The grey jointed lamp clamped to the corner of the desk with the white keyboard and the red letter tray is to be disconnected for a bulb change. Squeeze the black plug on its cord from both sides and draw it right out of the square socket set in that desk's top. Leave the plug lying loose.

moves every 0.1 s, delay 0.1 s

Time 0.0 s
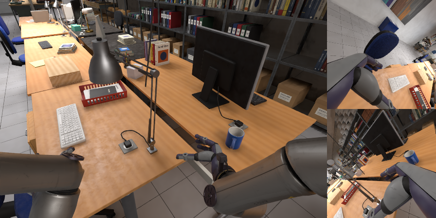C535 R524616357423528558562512577106t516488636i528615637m505616638r482616634 L413608338491528595592465519105t517512636i528385637m506384638r482384634

hold
Lm500501500
Lm500519500r501510502
Lm500542495r504541499
Lm500564476r506569479
Li500501500m500559461r505568459
Lr503541463
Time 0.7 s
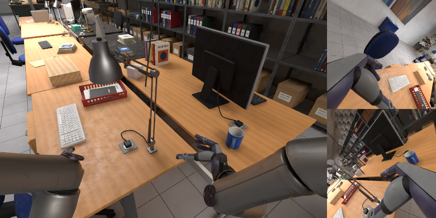C535 R524616357423528558562512577106t516488636i528615637m506616638r482616634 L413608338491528595592465519083t517512636i528385637m506440625r487440625

hold
Lr500505490
Lr500503492
L501501503499502502500
L501502507498505505500
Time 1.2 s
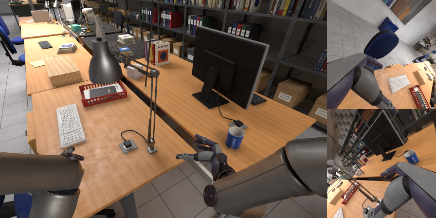C535 R524616357423528558562512577106t516488636i528615637m506616638r482616634 L413608339491528595592465519071t517512636i528386637m506463599r489468590

L503505513496508509500
L505508518494512513500
L508510524492515517500
L510513527491518520500i500501500
L511515530490520521500t500494501i499509501
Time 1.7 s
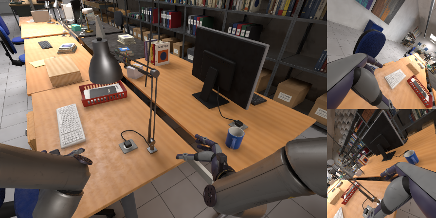C535 R524616357423528558562512577106t516488636i528615637m506616638r482616634 L417612348503538592599489501071t517512636i528386637m505463599r489469589

L512517529491520521500t500489501i499515501
L513517530492520521500t500488501i499514501
L513517530492520521500t500488500i499512500
L513518530492520522500t500488500i500504500
L513519530493520522500t500495500i500503500
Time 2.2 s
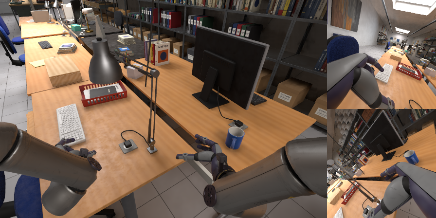C535 R524616357423528558562512577106t516488636i528615637m505616638r482616634 L425624365518559579587528459044t517495637i527405638m506463599r489469589

L512519529494520522500t500495500i500503500
L512519530494521522500t500497500i500504500m500500499r500501499
L512520529494521522500t500485499i499515499m500502496r500502496
L512520528494520522500t500499500i500502500m500500499r500500499
L512519528494520522500t500502500i500497500m500500501r500500501
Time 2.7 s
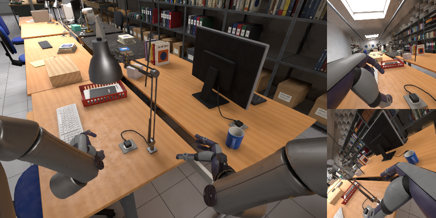C535 R524616357423528558562512577106t516488636i528615637m506616638r482616634 L432635380517575564548550428028t517484637i526415638m505464597r489470586

L512519529495521522500r500499502
L513520528495521522500i500497500
L513521528495521522500
L514521527495521522500
L514522527495521522500
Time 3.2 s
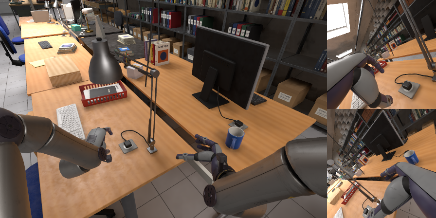C535 R524616357423528558562512577106t516488636i528615637m506616638r482616634 L437645394507585552500552415037t517490637i526408638m506464599r489469588

L514522527495521522500
L514522526495521521500
L514522526496521521500
L514523526496521522500
L513521524496519520500
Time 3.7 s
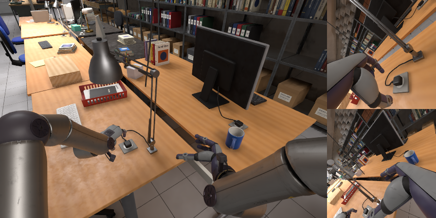C535 R524616357423528558562512577106t516488636i528615637m506616638r482616634 L444658408490589545449534421037t517490637i526408638m506464599r489469588

L511517519497516517500
L507512513499512512500
L505508508499508508500
L502505505499505505500
hold
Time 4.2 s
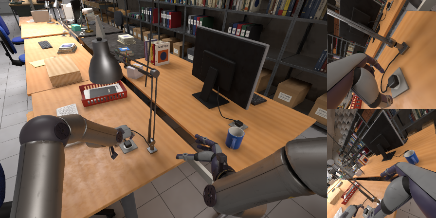C535 R524616357423528558562512577106t516488636i528615637m505616638r482616634 L448666416478587545425514436037t517490637i526408638m506464599r489469588

hold
hold
L503505506t500497500i500503500
L506511512501500499500t500495500i500505500
L506518515
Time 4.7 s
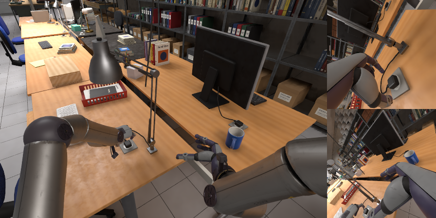C535 R524616357423528558562512577106t516488636i528615637m506616638r482616634 L449667417478587545424514436035t517489637i526410638m505464599r489469588

L504521514t500499500i500501500
L501520511500501500500t500492499i499508499m500501498r500501498
L499517508t499500500i500502500m500499500r500501500
L499512504t500496500i500505500m500499500r500500501
L500507502t500497500i500504500m500499501r500499501
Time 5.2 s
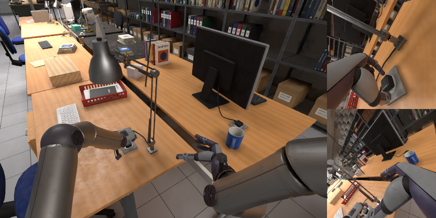C535 R524616357423528558562512577106t516488636i528615637m506616638r482616634 L450678423479587545424515437026t516483637i525416638m506463598r489470588

L499503501
Lt500496500i499505500
L500500500t500496500i500505500
Lt500496500i500504500
Lt500496500i500505500
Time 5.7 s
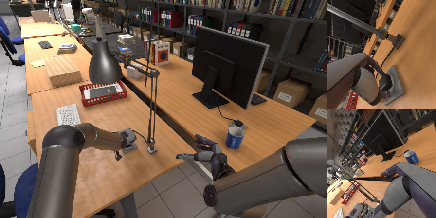C535 R524616357423528558562512577106t516488636i528615637m506616638r482616634 L450678424479586546424515437016t517477637i525424638m505463598r489469588

Lt500496500i500505500
Lt500496500i500499500
Lt500496499i499506498m500501500
Lt501483496i498519494m500502496r500501496
Lt503472491i498531488m500502495r500502495
Lt503468489i497534485m500502495r500501495
Lm500502495r500501495
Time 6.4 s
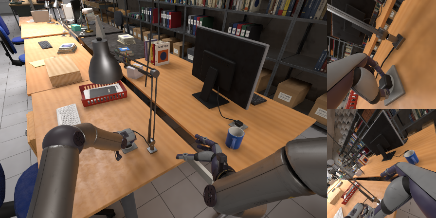C535 R524616357423528558562512577106t516488636i528615637m506616638r482616634 L450678424479586546424515437010t516473636i524427638m506465595r489470584

L500498500m500502495r500501495
L500495500m500502495r500501495
L500492500t504469489m500501495r500501495
L500488500m500501495r500501495
L500483500m500501495r500501495
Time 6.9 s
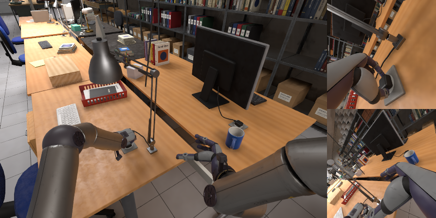C535 R524616357423528558562512577106t516488636i528615637m506616638r482616634 L450678424479587545424514437008t516472636i524427638m505468587r489472577

L500478501t503468489m500501495r500500495
L500475501
L501480499m500500496
L501490499
L500493500t509469489r500500499
